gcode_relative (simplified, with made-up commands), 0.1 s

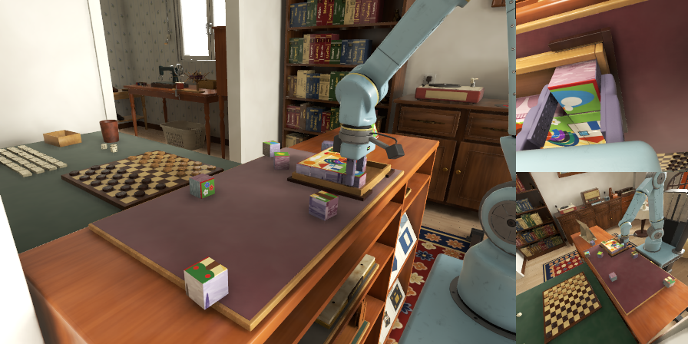R 372 -40 50, 0 1 -100, -1 100 1, 46. Base. Camera 125 609 309, 58 -74 -34, -78 -62 0

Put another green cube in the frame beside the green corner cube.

G91 G1 X0.0 Y0.0 Z3.1
